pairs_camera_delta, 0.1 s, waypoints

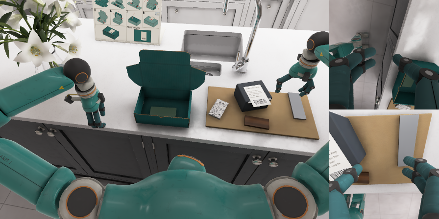R 517 -78 897, 6 59 81, 99 8 -14, 74, tips 0 -49 146, 12 42 147, -12 41 146. L -232 32 800, 5 60 80, 2 -80 60, 30, tips 0 24 145, 12 -22 146, -12 -23 146. Base. Camera 824, -5 -60 -80

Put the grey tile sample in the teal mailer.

R: position x=+32 y=-3 z=+2 rotation rx=+4.2 ry=+0.0 rz=-1.0 grip=-2 thumb thumb_x=+0 thumb_y=+4 thumb_z=+0 index index_x=+0 index_y=+2 index_z=+0 middle middle_x=+0 middle_y=+2 middle_z=+0 | L: position x=+0 y=+0 z=+1 rotation rx=-0.3 ry=-0.3 rz=-0.2 grip=+1 thumb thumb_x=+0 thumb_y=+0 thumb_z=+0 index index_x=+0 index_y=+0 index_z=+0 middle middle_x=+0 middle_y=+0 middle_z=+1 | base forward=+0 left=+0 turn_left=+0.0
